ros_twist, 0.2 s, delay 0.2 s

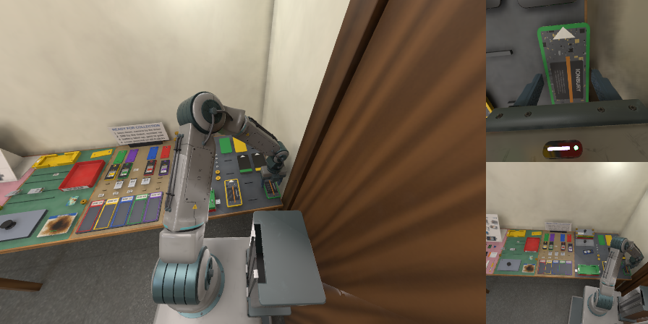R -227 -399 28, 0 -1 -100, -99 -14 0, 75. Base. Head -91 47. Camera -78 70 704, -1 -68 -74, -100 2 0

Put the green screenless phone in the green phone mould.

twist: {linear: {x: 0.000, y: 0.000, z: 0.000}, angular: {x: 0.00, y: 0.00, z: 0.00}}
gripper: {position: 0.075}
cmd_vel: {linear: {x: 0.000, y: 0.000}, angular: {z: 0.00}}
head: {pan: 0.00, tilt: 0.00}
